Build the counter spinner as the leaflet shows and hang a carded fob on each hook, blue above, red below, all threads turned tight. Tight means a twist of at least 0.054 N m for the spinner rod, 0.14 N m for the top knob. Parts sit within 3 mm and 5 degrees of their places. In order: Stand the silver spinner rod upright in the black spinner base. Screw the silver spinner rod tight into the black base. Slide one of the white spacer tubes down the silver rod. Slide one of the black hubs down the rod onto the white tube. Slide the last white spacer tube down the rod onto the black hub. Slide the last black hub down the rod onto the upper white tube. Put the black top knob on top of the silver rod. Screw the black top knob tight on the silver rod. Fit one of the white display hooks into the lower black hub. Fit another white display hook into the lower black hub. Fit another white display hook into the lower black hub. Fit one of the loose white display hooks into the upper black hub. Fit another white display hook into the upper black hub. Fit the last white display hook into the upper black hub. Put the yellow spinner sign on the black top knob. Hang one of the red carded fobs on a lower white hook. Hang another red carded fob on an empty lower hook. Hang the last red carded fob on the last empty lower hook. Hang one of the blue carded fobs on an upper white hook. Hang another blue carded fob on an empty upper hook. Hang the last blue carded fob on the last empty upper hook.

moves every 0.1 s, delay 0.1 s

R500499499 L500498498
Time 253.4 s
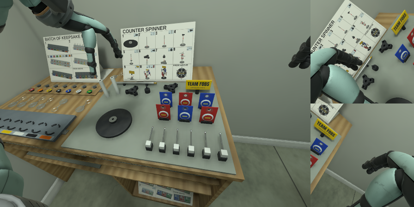C541 R552526290500600500541500591081t513490603i518589604m503590605e602497225 L465526326500600500458500409080t513510603i518411604m503410605e393522296 E525527

R500496498 L500496498
R500490497501500500500e498492497 L500490497e499491497
R499483496e497483494 L500483496501500500500e498481493
R499477495e495477493 L499476496e498476493
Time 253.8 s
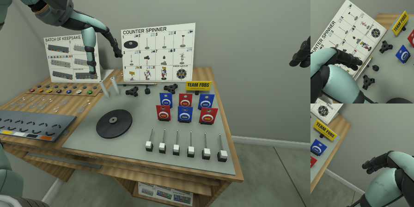C541 R553526291500600500542500591081t513490603i518589604m503590605e602496224 L466526327500600500458500409080t513510603i518411604m503410605e393521296 E525527

R499474496e495476494 L499473496e501476496
R500475498e495477495 L500475498e501477497
R501479500e496478495 L501479500e500478496
R501481500e496479495 L501480500e499478496
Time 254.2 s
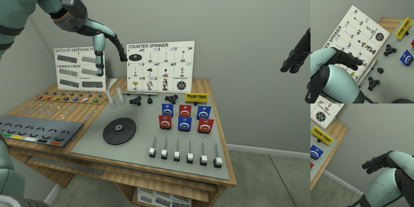C538 R556527296500600500542500591081t513490603i518589604m503590605e602497227 L469527334500600501458501409080t513510603i518411604m503410605e396522301 E525527

R501480500e496479496 L501479499e499478496
R501479499e496479496 L500478498e499478496
R500479498e496479496 L500479498e500479496
R500480498e497480497 L501481499e500480497
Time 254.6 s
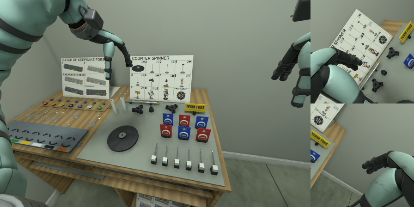C535 R558529302500600500542500591081t513490603i518589604m503590605e603498230 L471529339500600501457500410080t513510603i518411604m503410605e398523304 E525527

R501480499e497480497 L501480500e500479497
R501481500e497479497 L501480500e500479497
R501480500e496479497 L501479499e500478497
R501479499e496479497 L501479499e500478497
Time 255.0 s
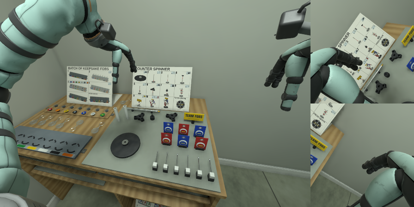C533 R561532307500600500542500591081t513490603i518589604m503590605e603500233 L474532345500600501457500410080t513510603i518411604m503410605e401524308 E525527

R501480499e497480498 L501480499e500479497
R501483500e497480498 L501483500e499479497
R501489500500500500500e498483499 L501488500500500500500e499483497
R501495500 Le500491499
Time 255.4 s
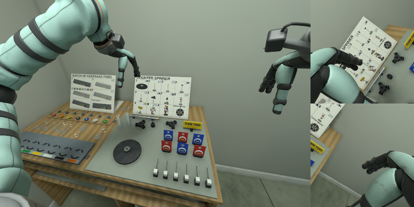C531 R563535312500600500542500591081t513490603i518589604m503590605e604501236 L477535349500600500457500410080t513510603i518411604m503410605e403525311 E525527

R501499500 L501498500
hold
R501498499500500500500
R500497497
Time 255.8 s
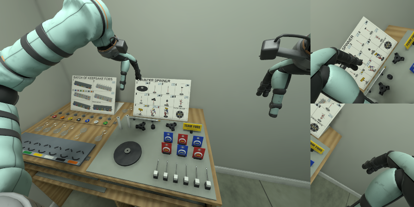C531 R564536312500600500542500591081t513490603i518589604m503590605e604502236 L477536350500600500457500410080t513510603i518411604m503410605e403526311 E525527

hold
B503505507
B508516520
L497500502 B513528536
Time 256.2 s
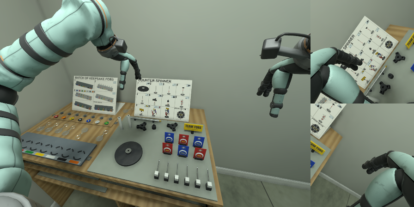C531 R563536313499600501542500591081t513490603i518589604m503590605e602502238 L477535350499600501457501410080t513510603i518411604m503410605e401526313 E525527

B518539550
B522548560
B524553566
B524553567
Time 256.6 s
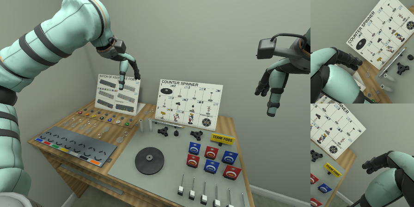C531 R563537313500600499542501591081t513490603i518589604m503590605e603501236 L476536350500600500457500410080t513510603i518411604m503410605e401526310 E525527

B522550563
B519544555
B515534544
B510522528
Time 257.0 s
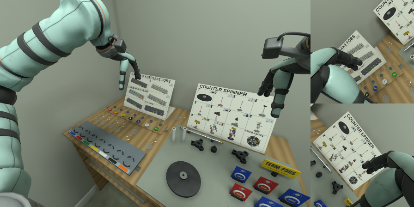C532 R564536311501600499542500591081t513490603i518589604m503590605e606501233 L477536349500600500457500410080t513510603i518411604m503410605e404525309 E525527

B505509512
hold
hold
hold
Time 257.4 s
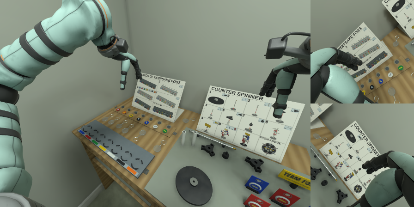C531 R564536311500600500543500591081t513490603i518589604m503590605e605502235 L477536349499600501457500410080t513510603i518411604m503410605e403525311 E525527

hold
hold
hold
hold
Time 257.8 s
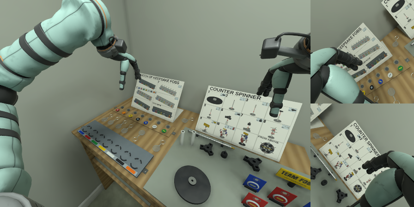C531 R564536312500600500542500591081t513490603i518589604m503590605e605502236 L477536350500600500457500410080t513510603i518411604m503410605e403526310 E525527

hold
hold
E498501
E481511
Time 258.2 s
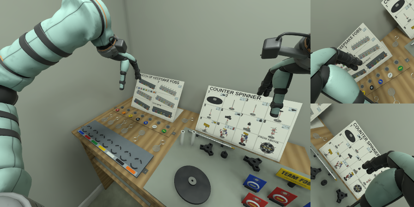C531 R563536312500600500542500591081t513490603i518589604m503590605e604502236 L476536350500600501457500410080t513510603i518411604m503410605e402526311 E525527

E451528
E418547
E396560
E392563
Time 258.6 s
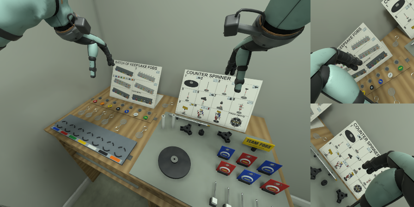C541 R537532329500600500515500599081t513490603i518589604m503590605e598498267 L443532340500600500484500401080t513510603i518411604m503410605e383522282 E509537

E408553
E440535
hold
hold
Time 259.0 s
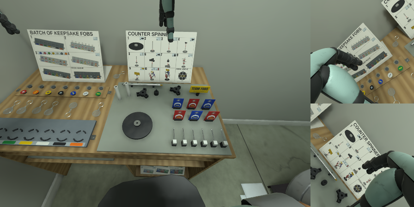C552 R504529338500600500483500599081t513490603i518589604m503590605e581494299 L411529320499600500516500401080t513510603i518411604m503410605e372518245 E490548

hold
R501499499
hold
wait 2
R503500500498503501500
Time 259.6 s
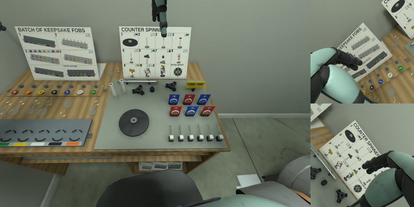C552 R502529338500600500482500598081t513490603i518589604m503590605e580494300 L410529319500600500517500401080t513510603i518411604m503410605e372518244 E490548

R509503502494509505500
R519508504488519511500
R529513506482531516500
R538518508475542519500
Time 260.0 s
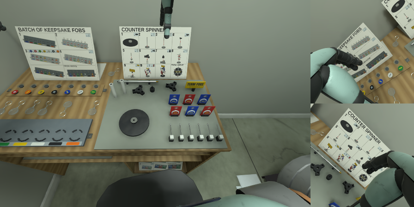C552 R509533340483597485510517598081t513490603i518589604m503590605e586499300 L410529319500600500517500401080t513510603i518411604m503410605e372518244 E490548

R546522507470552520500
R553524505465561520500
R559525502461568518500
R564525497457573513500
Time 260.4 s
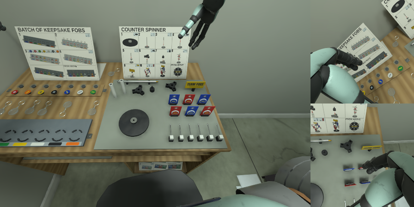C552 R530543342435573478564568537081t513490603i518589604m503590605e601510297 L410529319500600500517500401080t513510603i518411604m503410605e372518244 E490548

R566523490452575509500
R566520484449575505500
R565515478447570501500
R561509473446563498500
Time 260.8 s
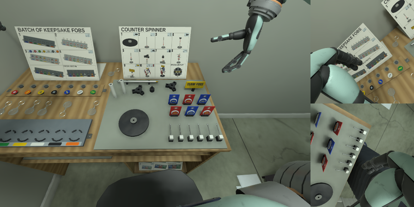C552 R558552337423563515529554421081t513490603i518589604m503590605e616519285 L410528319500600500517500401080t513510603i518411604m503410605e371518244 E490548

R554503470447556497500
R547497471450548497500
R539492473455539499500
R531490476462530500500
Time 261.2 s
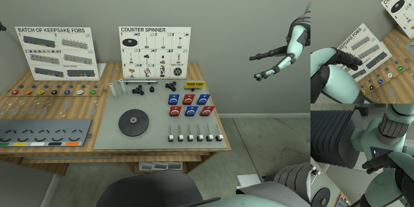C552 R580552325438577514459483410081t513490603i518589604m503590605e624522270 L410528319499600500517500401080t513510603i518411604m503410605e371518244 E490548

R523490481471522500500
R515492487480514500500
R507495492489507500500
hold
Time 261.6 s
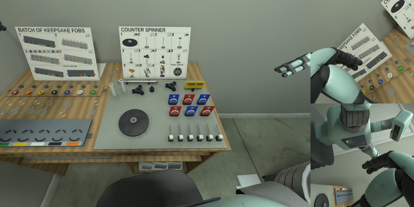C552 R587549319440580503440457433081t513490603i518589604m503590605e626523264 L410528319499600500517500401080t513510603i518411604m503410605e371518244 E490548

hold
hold
hold
hold
R499497497
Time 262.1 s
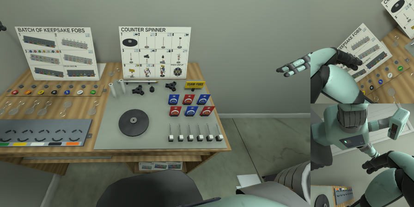C552 R587549319440580503440457433081t513490603i518589604m503590605e626523264 L410528319499600500517500401080t513510603i518411604m503410605e371518244 E490548

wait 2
L499499499
hold
Li501500500
Lm501500500
Li502500500m502500500
hold
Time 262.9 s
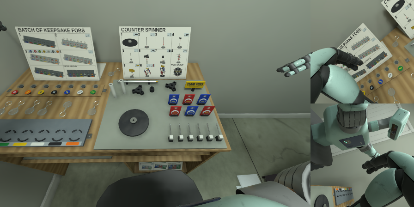C552 R587549319440580503440457433081t513490603i518589604m503590605e626523264 L410529319499600500517500401080t513510603i519411604m505410605e371518244 E490548

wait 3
L501500500i500501500
L506508506501500500500t500494501i500509501m500506500
L513518514502501500500t500489501i500514501m500512500
L521528524503502500500t500488501i500514501m500512500
